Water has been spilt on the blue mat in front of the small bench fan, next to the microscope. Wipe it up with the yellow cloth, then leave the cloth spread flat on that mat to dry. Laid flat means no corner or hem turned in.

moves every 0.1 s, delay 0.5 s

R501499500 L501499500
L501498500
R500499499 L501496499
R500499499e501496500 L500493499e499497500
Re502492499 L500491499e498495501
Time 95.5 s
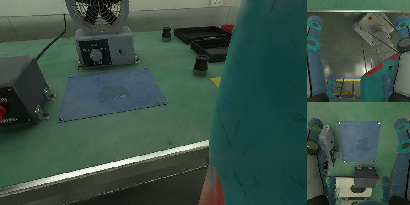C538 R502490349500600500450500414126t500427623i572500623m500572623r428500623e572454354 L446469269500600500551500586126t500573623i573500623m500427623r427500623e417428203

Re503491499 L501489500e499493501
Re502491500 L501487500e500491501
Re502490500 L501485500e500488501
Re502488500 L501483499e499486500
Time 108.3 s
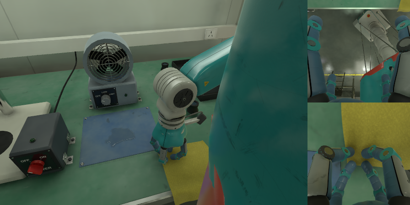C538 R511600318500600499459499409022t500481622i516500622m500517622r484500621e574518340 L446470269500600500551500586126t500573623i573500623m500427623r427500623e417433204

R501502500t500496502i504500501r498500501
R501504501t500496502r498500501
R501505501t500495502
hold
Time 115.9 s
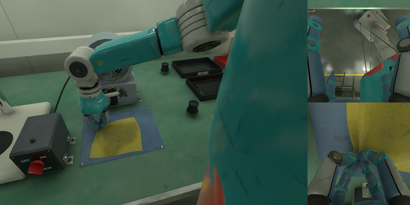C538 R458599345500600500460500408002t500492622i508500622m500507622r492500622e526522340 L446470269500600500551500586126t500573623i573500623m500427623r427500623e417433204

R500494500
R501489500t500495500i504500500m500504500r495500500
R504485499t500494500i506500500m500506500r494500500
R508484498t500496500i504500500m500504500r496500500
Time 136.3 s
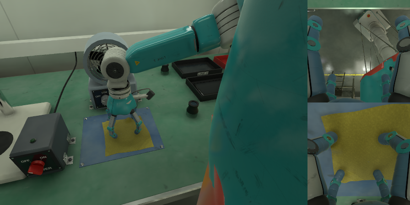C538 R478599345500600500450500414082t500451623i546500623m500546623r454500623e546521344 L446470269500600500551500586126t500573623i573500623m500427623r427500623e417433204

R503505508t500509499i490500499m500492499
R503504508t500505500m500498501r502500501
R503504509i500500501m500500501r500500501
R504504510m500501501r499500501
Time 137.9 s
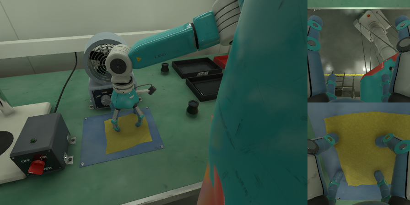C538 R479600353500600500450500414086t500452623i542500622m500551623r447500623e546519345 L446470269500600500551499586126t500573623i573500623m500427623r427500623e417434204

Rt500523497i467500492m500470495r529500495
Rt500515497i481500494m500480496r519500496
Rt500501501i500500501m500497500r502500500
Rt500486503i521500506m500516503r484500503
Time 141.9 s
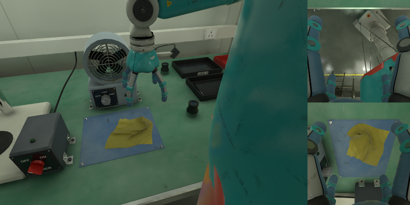C538 R495567350499600500450500414124t500431624i569500623m500569624r431500624e565499354 L446470269500600500551500586126t500573623i573500623m500427623r427500623e417433204

hold
R498502499499501500500t500502500i498500500m500499500r502500500
R496505499500502500500t500506502i491500503m500490503r510500503
R495507499500502500500t500503500i497500500m500496500r504500500
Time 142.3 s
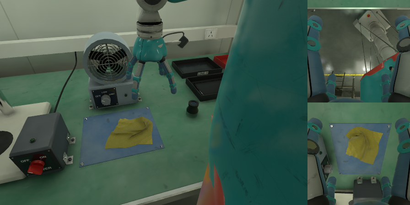C538 R499561350499600500450500414126t500427623i573500623m500572623r428500623e569492354 L446470269500600500551500586126t500573623i573500623m500427623r427500623e417433204

R494507499500503500500t500506502i490500503m500490503r510500503
R494507499500503500500t500517503i474500503m500475503r526500503
R494507499500503500500t500502499i498500499m500498499r502500499
R494507499500503500500r497500497
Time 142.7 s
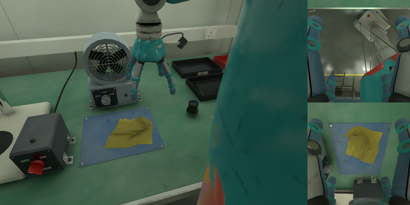C538 R498562349499600499449499414126t500428624i572500623m500572623r428500623e569492354 L446470269500600500551500586126t500573623i573500623m500427623r427500623e417433204

R494508499500503500500t500495496i508500496m500508496r492500496
R494508498500502500500t500501499m500502498r498500498
R494507498500502500500t500506499i498500499m500498499r503500499
R494507499501503500500t500507500i496500500m500496500r503500500
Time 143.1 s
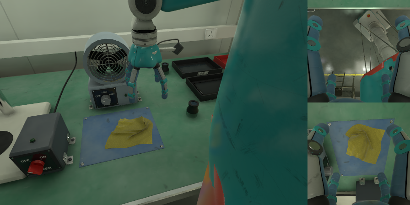C538 R495566349500600499445499416102t500440626i556500627m500555627r445500627e566496354 L446470269500600500551500586126t500573623i573500623m500427623r427500623e417433204

R494507499501503501500t500508500i492500501m500492501r509500501
R494508499500503501500t500518500i475500500m500475500r525500500
R494508499500503500500t500502500i496500500m500496500r505500500
R494507498500503500500t500499500i499500499m500499499r500500499
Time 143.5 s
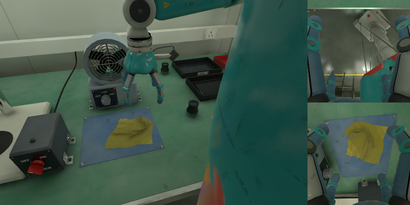C538 R493569349500600499442499418110t500437623i561500623m500560623r440500623e564500353 L446470269500600500551500586126t500573623i573500623m500427623r427500623e417433204

R494507499500503500500t500495500i503500499m500504499r495500499
R494507499500502500500t500500499i500500499
R494507499500502500500t500504500i496500500m500496500r503500500
R494507499500503500500t500506500m500497500
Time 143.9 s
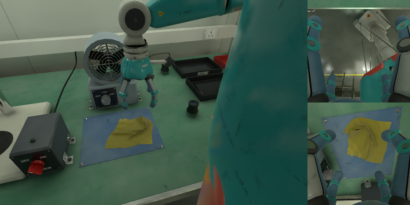C538 R490573349499600500438499421082t500451623i547500624m500547624r454500624e561504352 L446470269500600500551500586126t500573623i573500623m500427623r427500623e417433204

R494508499500503500500t500506500i495500500m500495500r505500500
R494508499500503500500i496500500
R494507498500503500500t500503500i495500500m500495500r505500500
R494507499t500505500i495500500m500496500r505500500
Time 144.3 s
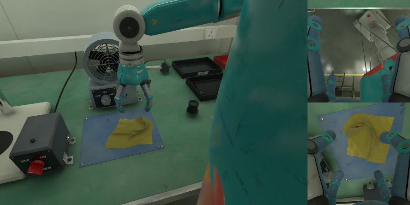C538 R487577348500600500436500424087t500448623i549500623m500549623r451500623e558507351 L446470269500600500551500586126t500573623i573500623m500427623r427500623e417433204

R494507499500502501500t500505500i495500500m500495500r505500500
R494507499501503501500t500505500i495500500m500495500r505500500
R494507498500503500500t500505500i495500500m500495500r505500500
R494507499500503500500t500505500i495500500m500495500r505500500
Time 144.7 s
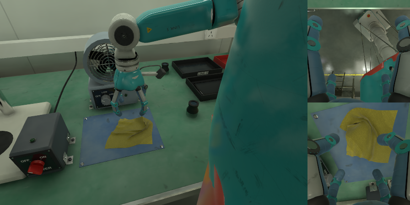C538 R484581348500600499432500427077t500454623i544500623m500544623r456500623e555511350 L446470269500600500551500586126t500573623i573500623m500427623r427500623e417433204

R494507499500503500500t500505500i495500500m500495500r505500500
R495508499500503500500t500505500i495500500m500495500r505500500
R495508499500503500500t500505500i495500500m500495500r505500500
R496508499t500505500i495500500m500495500r505500500
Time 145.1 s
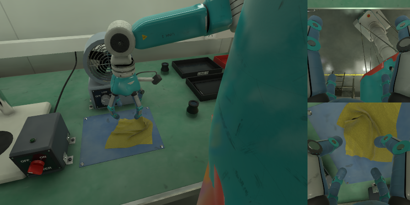C538 R481585347499600500429499429066t500459623i539500623m500539623r461500623e552513349 L446470269500600500551500586126t500573623i573500623m500427623r427500623e417433204

R497508499t500506499i491500498m500492498r508500498
R499508499t500516494i477500491m500477491r522500491
R500508500t500505500i496500500m500495500r504500500
R500509500t500501501i499500501m500499501r501500501
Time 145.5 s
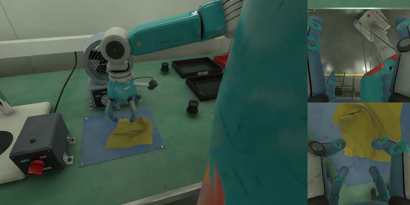C538 R479589347500600500426499432055t500465623i534500623m500534623r466500623e549516347 L446470269500600500551500586126t500573623i573500623m500427623r427500623e417433204

R500509499t500503500i496500500m500497500r503500500
R501508499t500499501i504500502m500504502r497500502
R501508500t500503499i496500499m500496499r503500499
R500508500t500497501i506500502m500505502r495500502
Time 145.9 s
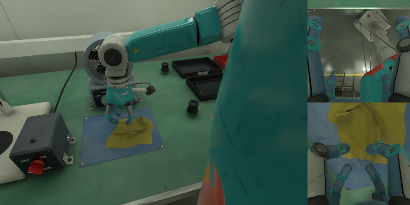C538 R478593347500600499426499433030t500477620i520500620m500520620r480500619e547518346 L446470269500600500551500586126t500573623i573500623m500427623r427500623e417433204

R500508499t500498501
R501506500
R500504500r498500501
R498504500
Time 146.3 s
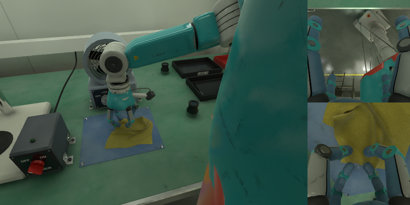C538 R478597347500600499426499433030t500478622i520500622m500521621r479500621e546520344 L446470269500600500551500586126t500573623i573500623m500427623r427500623e417433204

R496504501500499500500t500498501i502500501r498500501
R491504503500497500500i502500501m500502501
R487504504500495500500t500498502r498500502
R485504504500495500500t500498502i502500502r497500502
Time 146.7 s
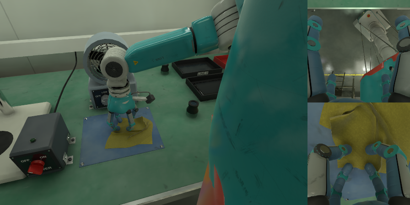C538 R477600347500600500426499433033t500476622i523500622m500523623r476500622e545522343 L446470269500600500551499586126t500573623i573500623m500427623r427500623e417433204

R485504503500495501500m500503501
R485505502500495501500i502500501
R484505501500496500500t500498501r497500501
R484505499499497500500r497500501
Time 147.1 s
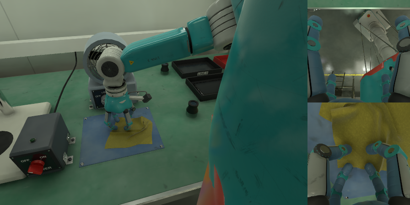C538 R474600348500600500428500431034t500476622i524500622m500523623r477500622e543522343 L446470269500600500551500586126t500573623i573500623m500427623r427500623e416433204

R484505498499497501500
R484505497500497501500t500498501r496500501
R485505496500497500500i501500501
R486504496499497500500t500498501m500500501
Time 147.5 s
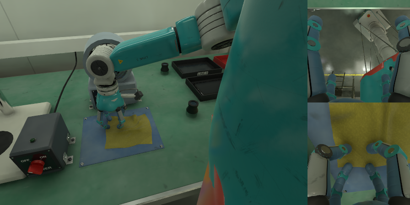C538 R467599350500600500433500426036t500476623i525500623m500525623r476500623e536522343 L446470269500600500551500586126t500573623i573500623m500427623r427500623e416433204

R489503497
R494502498499499501500i500500501
R499499499500499501500m500501500
R500496499r497500500
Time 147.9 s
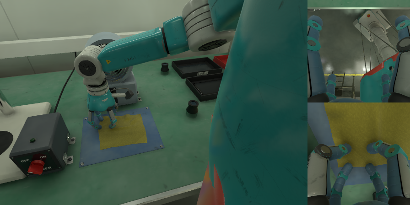C538 R461599350500600501436500423036t500475623i526500623m500525623r476500623e529522341 L446470269500600500551500586126t500573623i573500623m500427623r427500623e416433204

R501492499t500499500r499500500
R502486499t500501499i499500499m500500499r502500499
R503482498
R502483498
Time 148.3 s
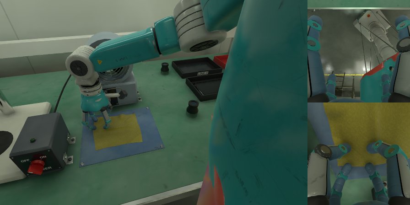C538 R457599349500600500438500422036t500475624i525500624m500524624r474500624e524521340 L446470269500600500551500586126t500573623i573500623m500427623r427500623e417433204

R502486499
R501491499r501500500
hold
hold
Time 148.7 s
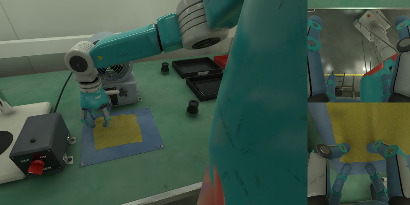C538 R457595348499600500438500422037t500474624i525500624m500525623r473500624e526520341 L446470269500600500551500586126t500573623i573500623m500427623r427500623e417433204

hold
R503500499t500498500i503500500m500502500r498500500
R505501498500499500500t500496500i505500500m500504500r496500500
R507501497500498500500t500496500i505500500m500505500r495500500
